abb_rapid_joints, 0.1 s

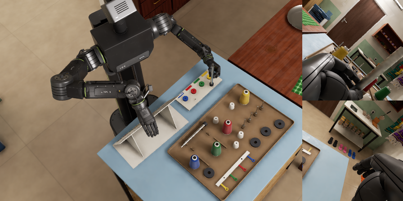R joints 130 37 -115 108 85 -67 72, 534 -118 427, 0 0 -100, 100 0 0, 81, tips 13 -10 103, 18 89 104, 3 90 105, -11 90 102, -24 88 86. L joints -45 23 28 91 -20 49 140, 285 407 108, 65 -76 0, -76 -65 0, 8, tips 12 -29 105, 20 -50 106, 4 -50 105, -9 -36 47, -18 -35 43. Torso joints 772. Base. Camera 1224 -349 1763, -50 19 -84, 50 86 -11
T_ROB_R: MoveAbsJ [129.7,37.4,-114.8,108.4,84.5,-67.4,71.6], vmax, fine, tool0;
T_ROB_R: g_MoveTo 80.6;
T_ROB_R: Set_thumb [12.5,-10.4,103.3];
T_ROB_R: Set_index [17.8,89.0,104.3];
T_ROB_R: Set_middle [3.3,89.6,105.3];
T_ROB_R: Set_ring [-10.6,89.9,102.2];
T_ROB_R: Set_little [-23.7,87.8,85.8];
T_ROB_L: MoveAbsJ [-45.2,22.9,27.6,91.2,-19.8,48.8,139.8], vmax, fine, tool0;
T_ROB_L: g_MoveTo 8.4;
T_ROB_L: Set_thumb [12.3,-29.0,104.7];
T_ROB_L: Set_index [19.6,-50.0,105.5];
T_ROB_L: Set_middle [4.4,-50.1,104.8];
T_ROB_L: Set_ring [-8.9,-36.1,46.7];
T_ROB_L: Set_little [-18.4,-34.7,43.1];
Set_torso [771.9];
Set_base [0.0,0.0,0.0];

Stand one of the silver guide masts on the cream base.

T_ROB_R: MoveAbsJ [129.7,37.4,-114.8,108.2,84.5,-67.4,71.5], vmax, fine, tool0;
T_ROB_L: MoveAbsJ [-43.1,30.3,24.8,84.9,-20.3,57.2,142.0], vmax, fine, tool0;
T_ROB_L: g_MoveTo 0.0;
T_ROB_L: Set_thumb [13.7,-47.3,98.3];
T_ROB_L: Set_index [18.2,-40.7,102.2];
T_ROB_L: Set_middle [4.3,-40.7,100.1];
T_ROB_L: Set_ring [-9.1,-36.4,46.3];
T_ROB_L: Set_little [-18.0,-34.7,43.2];
Set_base [0.1,0.0,0.0];
